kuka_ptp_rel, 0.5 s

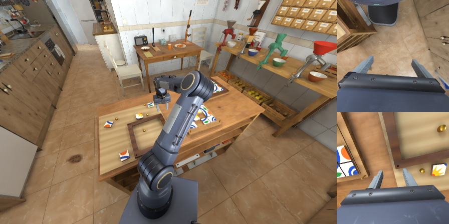R joints -50 -29 -105 92 -42 66 15, 142 -636 84, -1 0 -100, 89 45 0, 56. L joints -22 10 -1 83 -19 94 21, 405 183 323, 0 0 -100, 0 100 0, 110. Torso joints 513. Base. Head -79 47. Camera -13 -80 666, 13 -67 -73, -98 -20 0

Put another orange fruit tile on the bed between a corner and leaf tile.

R: PTP_REL {A1 -23.02, A2 1.52, A3 -6.23, A4 2.36, A5 -2.58, A6 0.64, A7 26.99}
L: PTP_REL {A1 0.01, A2 -0.02, A3 -0.01, A4 0.11, A5 0.00, A6 -0.09, A7 0.01}
